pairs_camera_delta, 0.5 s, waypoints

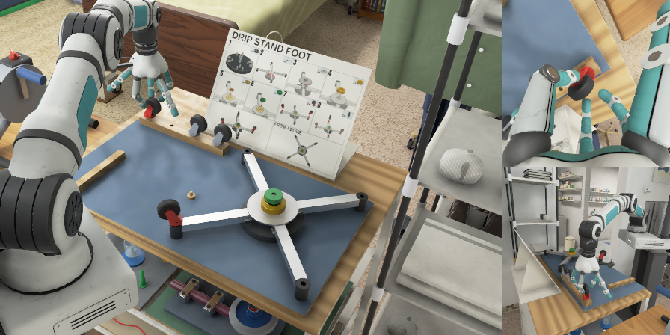R -283 -192 1530, -5 78 62, 50 -52 69, 43, tips 0 -29 147, 113 -37 129, 17 24 147, -17 24 147, -113 -37 129. Base. Camera 908, 5 -78 -62

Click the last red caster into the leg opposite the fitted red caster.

position x=-1 y=+25 z=+21 rotation rx=+0.1 ry=+0.0 rz=+0.0 grip=-21 thumb thumb_x=+0 thumb_y=+12 thumb_z=+0 index index_x=+0 index_y=+0 index_z=+0 middle middle_x=-8 middle_y=-10 middle_z=+0 ring ring_x=+7 ring_y=-10 ring_z=+0 little little_x=+0 little_y=+0 little_z=+0
